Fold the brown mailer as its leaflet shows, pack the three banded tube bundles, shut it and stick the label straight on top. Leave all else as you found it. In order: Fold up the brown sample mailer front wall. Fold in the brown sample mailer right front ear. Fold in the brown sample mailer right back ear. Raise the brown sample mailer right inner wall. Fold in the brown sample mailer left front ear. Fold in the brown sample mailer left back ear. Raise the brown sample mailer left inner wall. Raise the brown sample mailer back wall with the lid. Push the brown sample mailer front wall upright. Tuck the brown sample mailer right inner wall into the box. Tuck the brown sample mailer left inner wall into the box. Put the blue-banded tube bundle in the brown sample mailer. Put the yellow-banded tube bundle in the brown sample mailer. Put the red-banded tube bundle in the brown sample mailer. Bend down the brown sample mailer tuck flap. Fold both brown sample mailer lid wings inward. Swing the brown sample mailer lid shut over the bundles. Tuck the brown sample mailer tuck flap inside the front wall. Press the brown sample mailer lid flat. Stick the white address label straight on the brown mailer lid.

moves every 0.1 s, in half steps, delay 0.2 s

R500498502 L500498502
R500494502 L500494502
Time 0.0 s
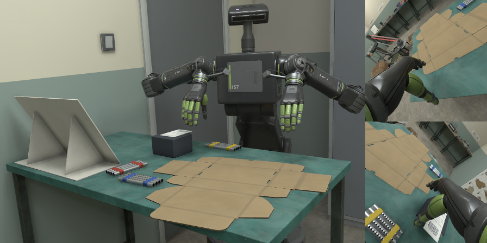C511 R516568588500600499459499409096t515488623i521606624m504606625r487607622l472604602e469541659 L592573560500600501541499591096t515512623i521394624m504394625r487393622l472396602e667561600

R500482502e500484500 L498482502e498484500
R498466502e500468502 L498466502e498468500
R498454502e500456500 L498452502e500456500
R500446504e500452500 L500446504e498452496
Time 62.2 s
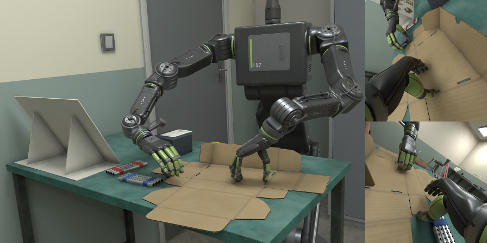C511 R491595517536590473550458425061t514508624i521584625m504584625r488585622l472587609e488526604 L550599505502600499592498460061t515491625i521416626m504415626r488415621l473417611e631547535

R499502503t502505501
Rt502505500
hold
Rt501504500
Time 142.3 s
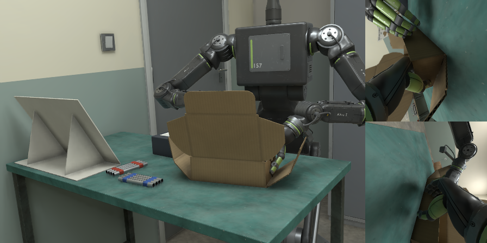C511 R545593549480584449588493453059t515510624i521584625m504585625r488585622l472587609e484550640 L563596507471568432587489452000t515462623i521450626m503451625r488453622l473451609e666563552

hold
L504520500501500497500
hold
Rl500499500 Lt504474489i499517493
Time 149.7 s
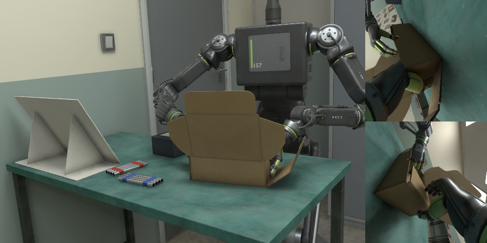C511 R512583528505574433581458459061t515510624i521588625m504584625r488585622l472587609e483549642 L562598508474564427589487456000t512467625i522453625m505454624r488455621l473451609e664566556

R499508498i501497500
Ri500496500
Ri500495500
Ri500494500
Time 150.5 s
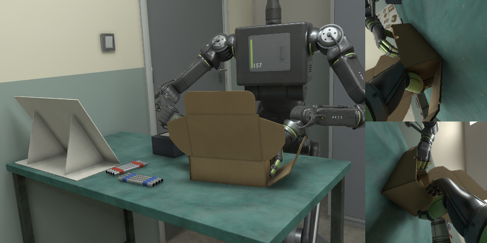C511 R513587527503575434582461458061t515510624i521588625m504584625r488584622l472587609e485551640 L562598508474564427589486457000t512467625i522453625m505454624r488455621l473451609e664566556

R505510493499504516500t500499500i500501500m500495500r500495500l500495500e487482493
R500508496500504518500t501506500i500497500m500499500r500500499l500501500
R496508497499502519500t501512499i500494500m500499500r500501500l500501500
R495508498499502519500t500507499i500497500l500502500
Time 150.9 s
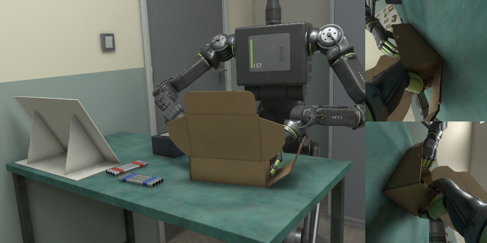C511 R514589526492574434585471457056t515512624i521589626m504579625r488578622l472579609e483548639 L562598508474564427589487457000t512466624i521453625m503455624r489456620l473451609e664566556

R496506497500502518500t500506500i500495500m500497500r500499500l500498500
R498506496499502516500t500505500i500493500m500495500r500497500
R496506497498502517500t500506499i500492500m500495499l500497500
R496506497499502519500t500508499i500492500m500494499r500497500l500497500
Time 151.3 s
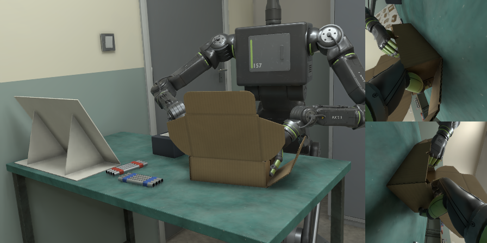C511 R513590526481572433588482456048t515519624i521586625m504578625r488579622l472580609e481546638 L562598508474564427589487457000t512466624i521453625m503455624r489456620l473451609e664566556

R495506498499502519500t500509499i500492500m500495499r500497500l500497500
R495506498499500519500t500509499i500492500m500495500r500497500l500497500
R495504498499500519500t500509498i500492499m500495499r500496500l500497500
R495502498496500513500t500510498i500491499m500494499r500496500l500496500 L506528499
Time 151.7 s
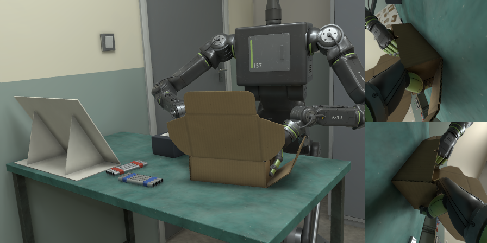C511 R512591526471568433589493455036t515525624i521580626m504572624r488575622l473577609e482547639 L562598508474564427589487457000t512466624i521453625m503455624r489456620l473451609e664566556

R495502498493500508500t500510498i500491499m500494499r500496500l500496500 L506524499
R493500499492500506500t500511498i500491499m500494500r500497500 L504520500
R495500498491500505500t500511497i500492498m501494499r500497500l500497500 L504516500
R496500497t499512497i500491498m501493498r500496500l500496500 L504512500
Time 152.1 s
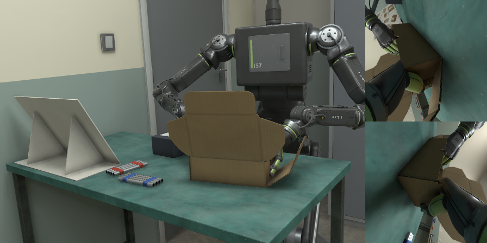C511 R510591527465562430589500455023t516531623i521573625m504567624r488570622l473572609e483549640 L562598508474564427589486457000t512466624i521453625m503455624r489456620l473451609e664566556

R496500497496500502500t499512496m500492498 L504508500
Rt500513496i499491498 L504504500
Rt500514495i499490498m500491497r500498500l500498500 L503500501
Rt501515495i499489498m501490497 L503500501
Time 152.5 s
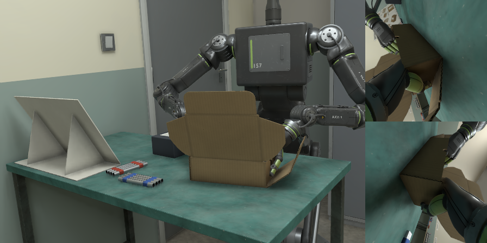C511 R509591526464559428589500455019t516534622i521571625m504566625r488566622l473568609e484550641 L562598508474564427589486457000t513466624i521453625m503454624r489456620l473451609e665566556

Rt501516495i500489498
Rt501517494m500489496r500499500l500499500 L503500501
Rt501519493i500488497m500488495r500499500l500498500
Rt501520493i500487497r500498500
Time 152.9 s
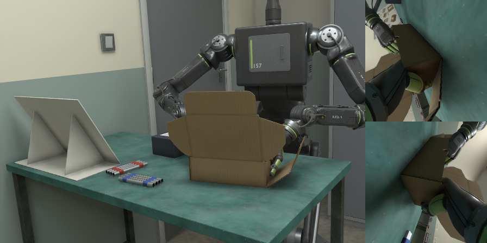C511 R509591526464559428589500455017t515535622i521569625m504565625r488564622l473567609e484550641 L562598507475563427589486457000t513466624i521453625m503454624r489456620l473451609e665566556

Rt502521492i500486496m501487495
Rt502518494i499488497m501488496
Rt501515495i499489498
Ri499489497
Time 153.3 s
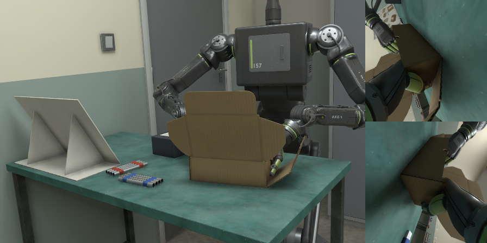C511 R509591526464559428589500455016t515536623i521569625m504565625r488562622l473565609e484549641 L562598507475563427589486457000t513466624i521453625m503454624r489456620l473451609e665566556

Rt502521491i500487496m500487494
Rt503524490i500485496m500486494
Rt503526489i500485496
Rt502523491i499486496m501486494r500499500l500498500 Lt505465483i497518491r500501499
Rt502522491
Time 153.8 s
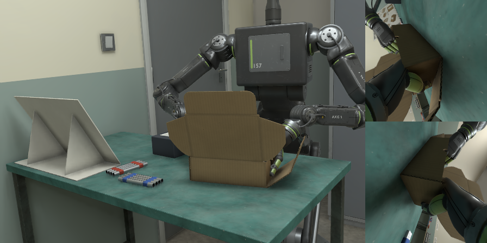C511 R509591526464559428589500455015t515536623i521568625m504564625r488562622l473565609e484549641 L562598507475563427589486457000t513466624i521453625m503454624r489456620l473451609e665566556

Rt501516494i499489497m501487495
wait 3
Rt502520492i500488496m500486494
Rt503523490i500486495
Rt502522491i500487496
Rt502516494i499490497m500487494
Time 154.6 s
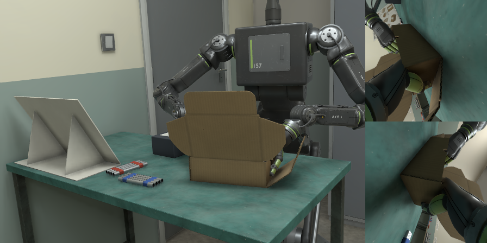C511 R509591526464559428589500455015t515536623i521567625m504564625r488561622l473563609e484549641 L562598507475564427589486457000t513465624i521452625m503454624r488456620l473451609e665566556

Lt504466484m502507495
R502496499t501512496i500493498m500490496
R506492495t500504499i500498500m501497499
R510490488500498500500t500499500i501501500m501501500r500501500l500501500
R509492491t500498500i500503500m500504500r500504500l500504500
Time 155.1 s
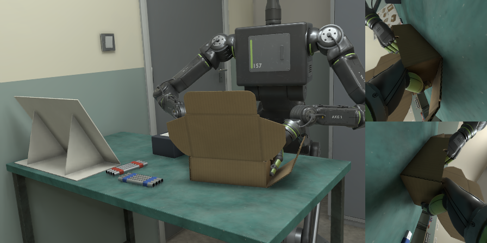C511 R509591526464559428589500455015t515535623i521567625m504563625r488561622l473563609e484550641 L562598507475563427589486457000t513465624i521452625m503454624r488456620l473451609e665566556

R507496496502500499500i500503500
R506500503514500493500
R504500507527500486500t499502499m500501500
R502500508533500485500t499503499
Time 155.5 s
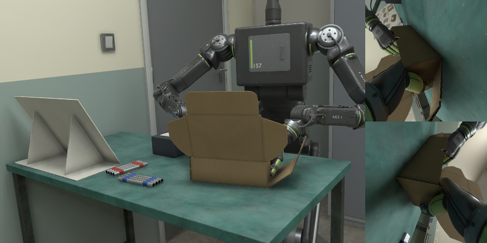C511 R511591525465561429590500456025t516529624i521571625m504567625r488565622l473566609e484549639 L562598507475563427589486457000t513465624i521452625m503454624r489456620l473451609e665566556

R503502510533500485500t499504498
R503504510533500485500
R503504510535500484500t501504499i501499500e498478465
R501506511535500484500t502504499i501499499e499480464 L501500502
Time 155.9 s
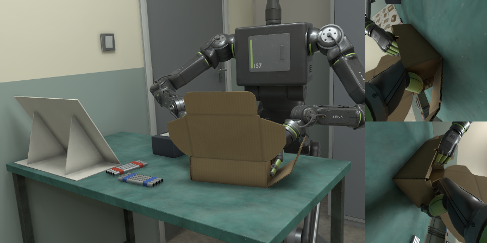C511 R511592527473579445590500455025t513530623i521572625m504568625r488565622l473567609e481544634 L562598507474563427589486457000t513465624i521452625m503454624r488456620l473451609e665566556

R500506509533500485500t502505499
R500508509532500483500t502504499i500498499
R499508507530500484500t502498501i499501501l500501500
R501506506520500492500t502501500i499500500m500497499
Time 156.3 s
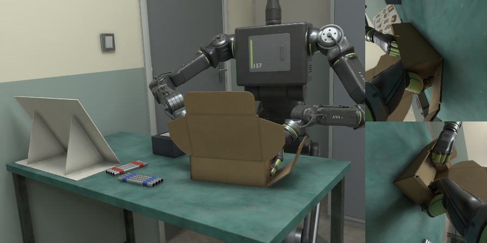C511 R512594529484593467590500456024t514531623i522572624m504569626r488566622l473567609e481540626 L562598507474563427589486456000t513465624i521452625m503454624r488455620l473451609e665566556

R500504504508500498500t501505499i499498500m500496499r500498499
Rt500507499i500497500m500497499
hold
Rt500505499m501497499r500499500l500499500
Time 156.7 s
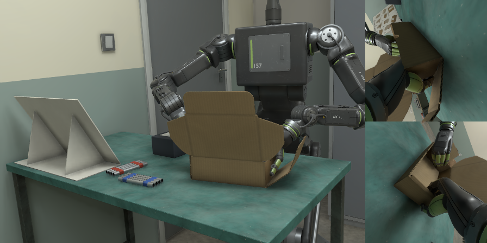C511 R512595530490597479590500456024t515531623i521571625m504568625r488566621l473568609e483539621 L562598507474563427589486456000t513465624i521453625m503454624r488455620l473451609e665566556

Rt500503500
R496500502t501508498i500496499m500496499
R489500506t502519493i500490498m500493498r500497499
R486502507t503530487i499484496m500489497r501495499
R489500506r501494498
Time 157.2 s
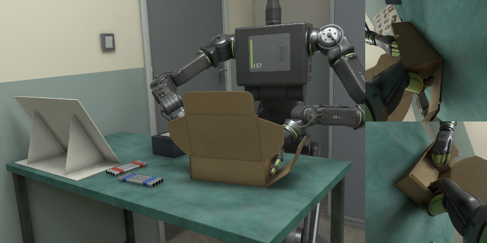C511 R512595530490597479590500456022t515532623i521570625m504568625r487566622l473567609e483539621 L562598507474563427589486456000t513465624i521453625m503454624r488455620l473451609e665566556

Ri499484495m501487496r501494498l499498500
Rt503521491i500484495m501487496r500493498 Lt503466484m502507496
Rl500498500
Rt503522490i499484495m500487495l500498500
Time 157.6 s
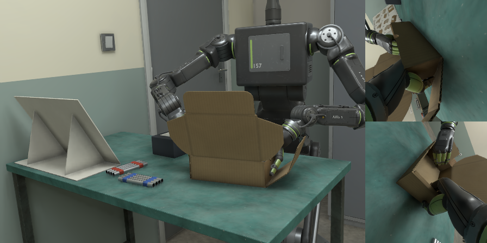C511 R510595531489597479590500456010t514541621i521566624m504566625r488565621l472566609e482539623 L562598507474563427589486456000t513465624i521453625m503454624r488455620l473451609e665566556

hold
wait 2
R499496503
R500494504
hold
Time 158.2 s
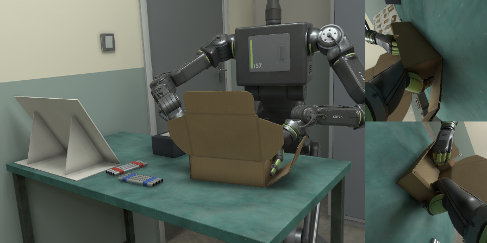C511 R510595531489597479590500456009t514540621i520565625m504564626r487564621l472563609e482539623 L562598507474563427589486456000t512465624i521453625m503454624r488455620l473451609e665566556

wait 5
Lr500503498
R502496504
hold
hold
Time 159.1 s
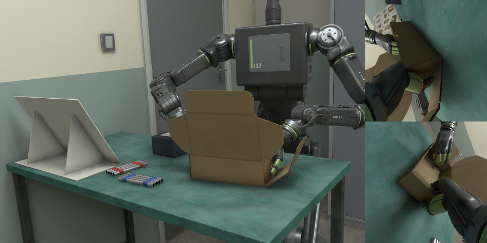C511 R510595532489597479590500456009t514540621i520565625m504564626r487564621l472563609e482539623 L562598507474563427589486456000t512465624i521453625m503454624r488455620l473451609e665566556

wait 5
Rt503521491m501487495r501494498l500499500
hold
hold
R501496502487502505500t502516494i500488496m501489495r500495499
R501494502476502510500t502513496i500490497m501491496r500496499
R501494502472502515500t501510496i500492497
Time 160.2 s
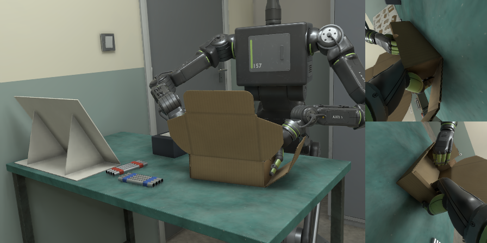C511 R510595532489597478590500456009t514540622i520564624m504564626r488563621l472562609e482539623 L562598507474563427589486456000t512465624i521453625m503454624r487455620l473451609e665566556

R500492500472504515500t501509497i500494498m500492496
R502494499472504512500t501508498m500493497
R502494499472502512500t501507498i500496499
R500494500472502515500t501509498l500499500
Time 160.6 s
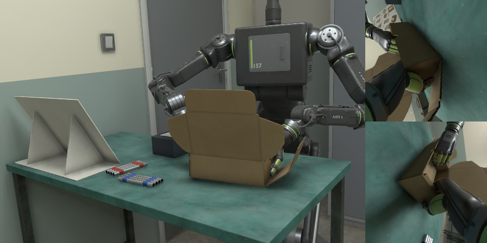C511 R510593531478588459589500454010t514538622i521564624m505563625r487563621l472562609e480540630 L562598507474563427589486456000t512465624i521453625m503454624r488456619l473451609e665566556

R499494498472502515500
R501494497472502515500t501509497
R501494497472502515500l500499500 Li497519490r501503499
R502496499471502513500
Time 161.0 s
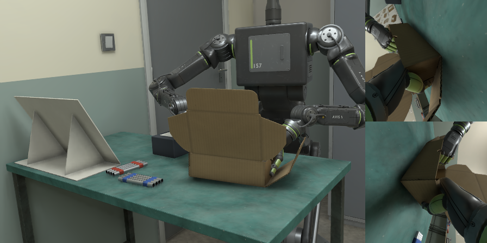C511 R510592530469575442588500453011t514537623i521563624m505563625r487563621l472562609e480543637 L562598507474563427589486457000t512465624i521452625m503454624r488456619l473451609e665566556

R501494497472502512500
R502496499484502508500
Rt498510497m499495499r500499500
R502498499496500502500t497510497
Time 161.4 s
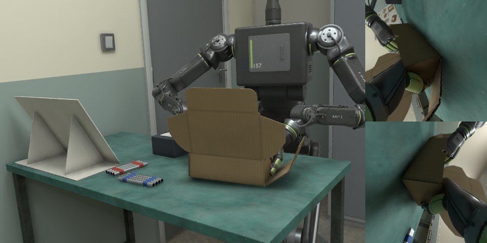C511 R509591529462561431588500452011t516536624i521563624m505562625r488561621l472561609e482548643 L562597507474563427589486457000t512466624i521453625m503454624r488456620l473451609e665566556

Ri500498500
Rt497511496
Ri500497499r500498500l500499500
R503504501m501495498
R503508501t497511496i500497499
R502512499r500498499
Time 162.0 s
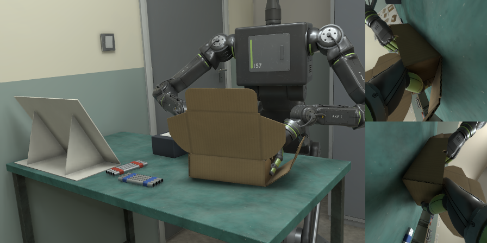C511 R509591529461560430588500452010t515536624i521562624m504562625r488561621l472561609e483549643 L562597507474563426589486457000t512466624i521453625m503454624r488456620l473451609e665566556

R502512499 Lm502506497
R503512501
R501516502
R501522502
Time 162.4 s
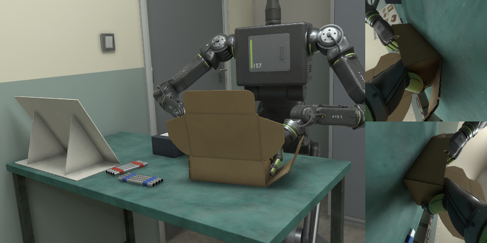C511 R509593529461560430588500452010t515536624i521562624m504561625r487560621l473560609e484550643 L562597507474563427589486457000t512466624i521453625m503454624r488456620l473451609e665566556

R501526502t498512496
R499530503t502512496i500498500r500499500
R499532503
hold
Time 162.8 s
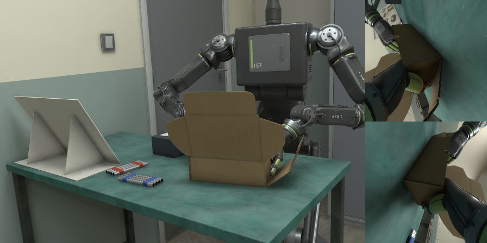C511 R509593528462561431587500451009t514536624i521561624m504560625r487560621l473560609e484550642 L562598508475564427589486457000t513465624i521453625m504454624r488456620l473451609e665566556

hold
R499530503
hold
R499530503
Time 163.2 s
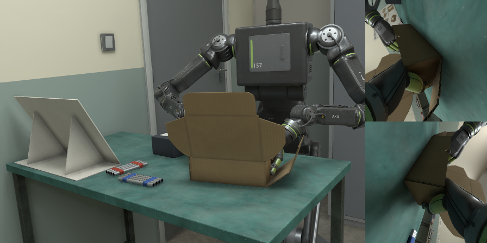C511 R510594528461561431587500451007t513537623i521559624m504559624r487560621l473560609e484550642 L563597508475563427589486457000t512465624i521453625m504454624r488456620l473451609e665566556

R499532503 Lr501504498
R499534503t505520492i499495498m500496498r500498499
R499536503t506530486i499489496m500493497r501497499
Rt507531485
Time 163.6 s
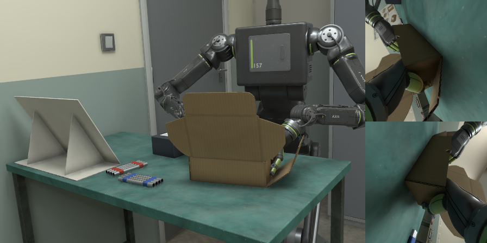C511 R510594528461561431587500450007t512537623i521559624m504558624r487560621l473560609e484551642 L563597508475563427589486457000t512465624i521453625m504454624r488456620l473451609e665566556

R499538503t507531485m500493497l500499500
Rm500493497
hold
hold
R499538503
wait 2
Rt503517494i500496499m500496499r500499500
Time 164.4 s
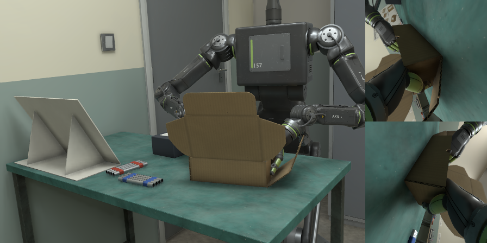C511 R510594528461562432587500450004t512538623i520556623m504557624r488559621l473559609e484551642 L563597508475563427589486457000t512466624i521453625m504454624r488456620l473451609e665566556

Rt501500500i500499500m500499500r500500501
Rt500498500i500502500m500502500r500502500l500502500
R496538502
R495536503491498505500 Lm501505497r502505497
Ri500498500
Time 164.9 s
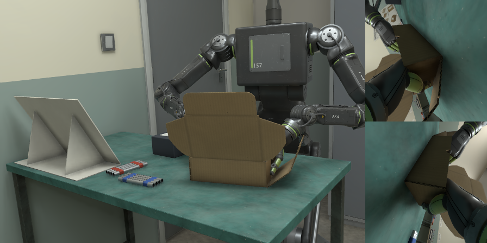C511 R510595528461562432587500451006t511535624i520556623m504557624r488559621l473559609e484550641 L563597508475563427589486457000t512466624i521453625m504454624r488456620l473451609e665566556

Rt502503499i500496500
Rt502504499 Lr500503498
hold
Rt502505499
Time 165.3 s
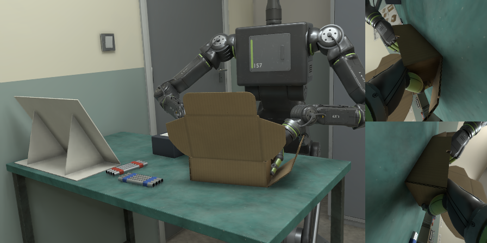C511 R510595528462562431587499451010t511533624i520556623m504559624r488561621l473561609e484550641 L563597508475563427589486457000t512466624i521453625m504454624r489456620l473451609e665566556

Lt503467484r501505498
Rt502506499
Rt503506499
Rt503507498i500499499
hold
R494524505t504492500i500514501m500512501r500510500l499513500 Lt501482494i498510496m501503499r501502498
R497508506t505477501i500527502m500524501r500517501l500524500 L502500499497502499500t500499500i500501500m500501500r500499500
R496500505t505473500i500528502r500521501l500520500 Lt500502500i501497501m500498500r500498500l500498500
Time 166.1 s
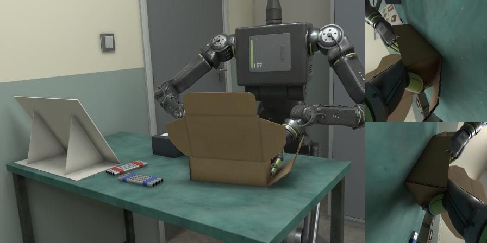C511 R510595528462562431587499451008t511534623i520555623m504559624r488561621l473561609e484550641 L563597508475563427589486457000t512466624i521453625m504454624r488457620l473451609e665566556

R496500505t502480500i501517501m500513500r500515500l501512499 L504498500t500504500i501493502m499495500r499496500l499496500
Rt499493500l500505500 L505486502500500500500t501508499i501486500m499483501r498482503l499486501
Rt498500500i500501500l500503500 L505466502505500497500t502519499i500477499m500474501r499474502l500476500
R498500505 L503444501513500495500t502524500i500473500m501474501r499471501l500472501
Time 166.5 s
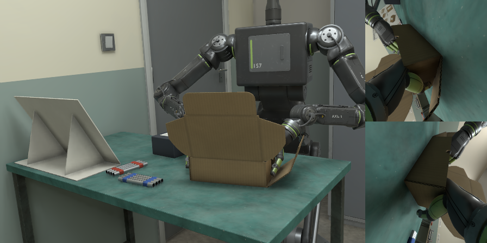C511 R510594528461561431587500451059t517509624i521583625m504583625r488582622l472584609e484551643 L563597508475563426589484457003t513469625i521449626m504452625r487455620l472449609e665566556

R498494505 L503426501520500492500t501515500i499479500m501484500r501481500l500481500
R500486504t500501500 L507420501525500492500i499487500m500487500r502489500l501490499
R502480504 L514418502529500491500r501492499l501494499
R504482503500500500500 L533418494532500497500
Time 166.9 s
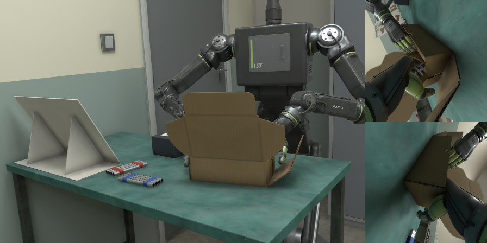C511 R510593529461559430587500451061t515508624i521584625m504584625r488585621l472587609e484551643 L564587508479571433588485456054t514491624i521421626m504423626r486423622l472419610e664562550

R503490501504500500500 L553416481533496508500
R504494500510500497500 L571430463533494512500r500499500e539468489
R505494502516500496500 L581454444536494513500
R504494500522500495500 L588478434538494512500
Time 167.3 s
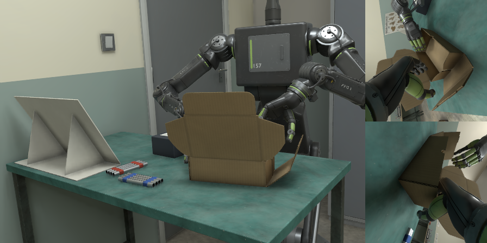C511 R510591529461560430587500451060t515509624i521584625m504584625r488585621l472587609e483549643 L570569507480585451589495454061t515491624i521416626m503415626r487416621l473413609e665553541

R506496499528500492500 L587500437536496513500
R506496499529502491500 L583524448534498514500
R507498501529502491500 L584548458536498513500
R505498502529500491500 L564566476526500507500
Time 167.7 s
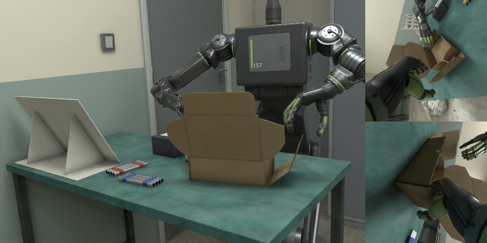C511 R511590529464572441587504452060t515509624i521584625m504584625r488585621l472587609e481545638 L589564494473593474590515459061t514491624i521415626m503415626r487415621l473413609e674547541

R504500500530500493500 L529578491
R504502498529500494500 L501576502498498496500
R504506498528502492500 L492564506495498494500
R504508500529502491500 L494540505
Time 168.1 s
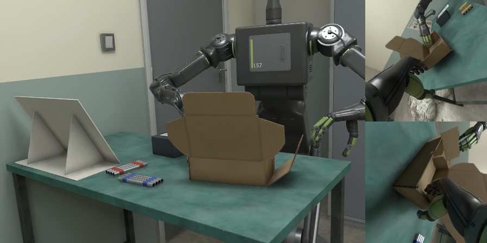C511 R512591529468586459588510453060t515509624i521584625m504584625r488585621l472587609e481541629 L602578489466594492589529463061t514491624i521415626m503415626r487415621l473413609e675550543

R504508500529500491500 L497514504
R506508499530500493500 L499500503
R505510497532502492500
R504508498524502494500
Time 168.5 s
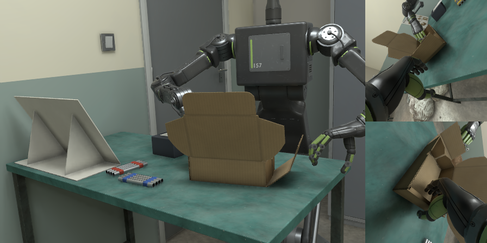C511 R513594529474594479588515455060t515509624i521584625m504584625r488585621l472587609e484539619 L601588489469594489590526464061t514491624i521415626m503415626r487415621l473413609e674553545

R501502502510500497500
hold
hold
hold
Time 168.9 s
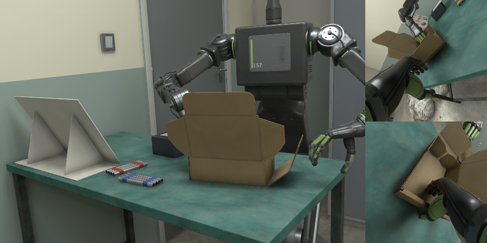C511 R515596529478597496589518457060t515509624i521584625m504584625r488585621l472587609e488538612 L601588489469594489590525464061t514491624i521415626m503415626r487415621l473413609e674553545

hold
hold
R498500501 L500496504
hold
L499496503
